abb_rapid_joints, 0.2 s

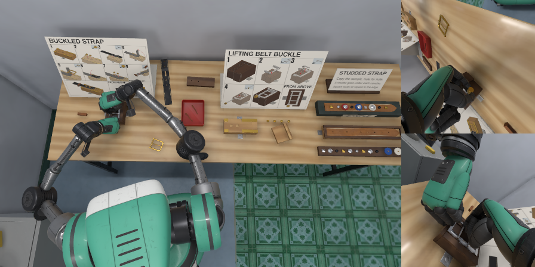R joints 90 0 -62 46 102 -69 -56, 605 148 63, -1 26 -97, -3 97 26, 0, tips 21 44 81, 18 44 122, 6 43 74, -10 40 66, -22 38 60. L joints 67 48 -46 115 65 -81 -68, 561 159 50, 67 25 -70, 16 87 47, 5, tips 15 -32 124, 15 -61 125, 6 -44 74, -10 -40 66, -21 -39 59. Torso joints 168. Base. Camera 121 -187 1149, 28 -5 -96, -16 -99 1
T_ROB_R: MoveAbsJ [90.3,-0.3,-61.6,46.1,102.3,-68.5,-55.6], vmax, fine, tool0;
T_ROB_R: g_MoveTo 0.0;
T_ROB_R: Set_thumb [20.8,43.6,80.7];
T_ROB_R: Set_index [18.0,43.8,122.3];
T_ROB_R: Set_middle [6.0,43.4,74.2];
T_ROB_R: Set_ring [-10.1,40.3,66.2];
T_ROB_R: Set_little [-21.9,38.4,59.9];
T_ROB_L: MoveAbsJ [67.4,48.2,-46.2,114.6,64.6,-81.5,-68.4], vmax, fine, tool0;
T_ROB_L: g_MoveTo 5.0;
T_ROB_L: Set_thumb [15.2,-32.4,124.4];
T_ROB_L: Set_index [15.4,-60.8,125.5];
T_ROB_L: Set_middle [6.5,-43.9,73.9];
T_ROB_L: Set_ring [-9.9,-40.4,66.0];
T_ROB_L: Set_little [-21.3,-38.9,59.2];
Set_torso [168.2];
Set_base [0.0,0.0,0.0];

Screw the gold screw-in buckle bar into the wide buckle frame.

T_ROB_R: MoveAbsJ [90.2,-0.4,-61.7,45.6,102.2,-68.5,-55.9], vmax, fine, tool0;
T_ROB_R: Set_thumb [21.2,43.7,80.7];
T_ROB_R: Set_index [17.0,41.5,122.1];
T_ROB_R: Set_ring [-10.2,39.7,66.2];
T_ROB_R: Set_little [-21.9,38.4,59.8];
T_ROB_L: MoveAbsJ [74.7,41.9,-57.1,115.1,50.4,-94.0,-66.6], vmax, fine, tool0;
T_ROB_L: g_MoveTo 1.3;
T_ROB_L: Set_thumb [15.2,-35.4,123.4];
T_ROB_L: Set_index [15.4,-59.3,125.6];
T_ROB_L: Set_middle [6.4,-43.4,73.6];
T_ROB_L: Set_ring [-9.9,-40.5,66.1];
T_ROB_L: Set_little [-21.3,-38.9,58.9];
Set_base [-0.1,0.0,0.0];
